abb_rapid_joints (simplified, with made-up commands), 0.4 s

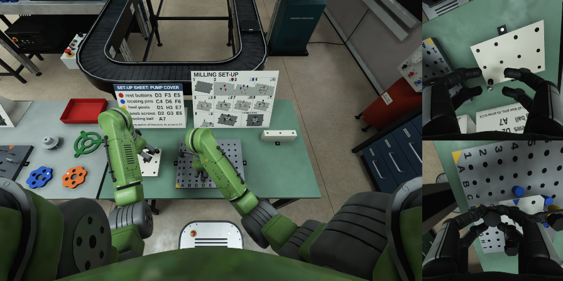R joints -38 -4 24 93 120 148 166, 374 35 91, 0 0 -100, 99 -13 0, 18, tips 19 -17 146, 18 17 146, -18 16 146, -18 -16 146. L joints 17 -21 55 78 123 144 -4, 427 301 119, 0 0 -100, 34 94 0, 34, tips 19 25 131, 18 -25 130, -18 -26 131, -18 25 131. Torso joints 836. Base. Head 0 60. Camera 100 2 816, 50 0 -87, 0 -100 0
T_ROB_R: MoveAbsJ [-38.5,-4.4,23.8,93.4,120.0,147.8,165.8], v10, fine, tool0;
T_ROB_R: g_MoveTo 18.0;
T_ROB_R: Set_thumb [18.8,-17.4,146.0];
T_ROB_R: Set_index [18.4,16.6,145.8];
T_ROB_R: Set_middle [-18.4,15.9,145.8];
T_ROB_R: Set_ring [-18.4,-16.0,146.1];
T_ROB_L: MoveAbsJ [16.7,-21.2,54.6,77.8,122.8,144.4,-3.7], v10, fine, tool0;
T_ROB_L: g_MoveTo 33.7;
T_ROB_L: Set_thumb [18.9,24.8,130.9];
T_ROB_L: Set_index [18.4,-24.9,130.3];
T_ROB_L: Set_middle [-18.4,-25.5,130.8];
T_ROB_L: Set_ring [-18.4,24.9,130.7];
Set_torso [836.2];
Set_base [0.0,0.0,0.0];
Set_head [-0.1,59.9];

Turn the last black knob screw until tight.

T_ROB_R: MoveAbsJ [-38.5,-7.1,29.0,89.8,121.6,145.8,133.3], v60, fine, tool0;
T_ROB_R: g_MoveTo 24.1;
T_ROB_R: Set_thumb [18.5,-20.4,146.7];
T_ROB_R: Set_index [18.4,20.4,147.1];
T_ROB_R: Set_middle [-18.4,20.7,146.9];
T_ROB_R: Set_ring [-18.4,-20.9,147.3];
T_ROB_L: MoveAbsJ [16.6,-21.1,54.6,77.7,122.8,144.4,-3.7], v10, fine, tool0;
T_ROB_L: g_MoveTo 33.5;
T_ROB_L: Set_thumb [18.4,25.2,131.0];
T_ROB_L: Set_index [18.4,-25.0,130.7];
T_ROB_L: Set_middle [-18.4,-25.7,130.6];
T_ROB_L: Set_ring [-18.4,25.4,130.6];
Set_base [0.1,-0.1,0.0];
Set_head [0.0,59.9];
